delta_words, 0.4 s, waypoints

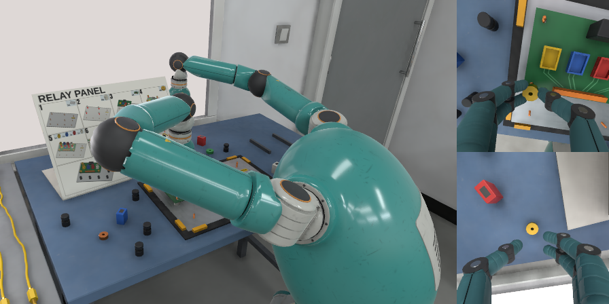R -150 559 1292, -1 100 -1, -88 -1 -47, 30, tips 0 -24 145, 12 23 146, -12 23 147. L -95 558 851, -1 100 0, 73 1 68, 13, tips 0 15 145, 12 -15 146, -12 -16 146. Base. Camera 623, 4 46 89, 100 -8 0

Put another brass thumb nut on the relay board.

R right 0t500500500i500499500m500500500 L left 1 down 9 close 12t500479489i500517493m500518492 B500500500
